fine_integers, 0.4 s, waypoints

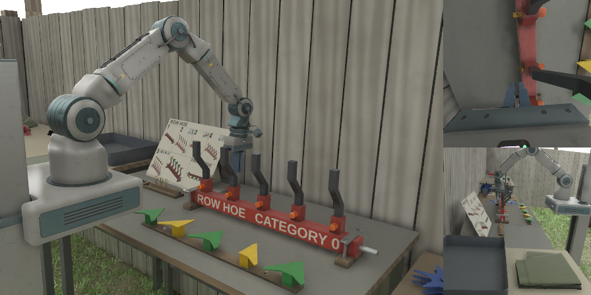R 615 -98 170, -4 1 -100, -100 1 4, 7. Base. Camera -464 -930 552, 75 63 -22, 65 -76 2
61499,-9778,16979,21899,-22217,-449,680,0,0,0

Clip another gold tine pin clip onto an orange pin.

62488,-33,16319,21947,-22279,-269,961,-7,0,4
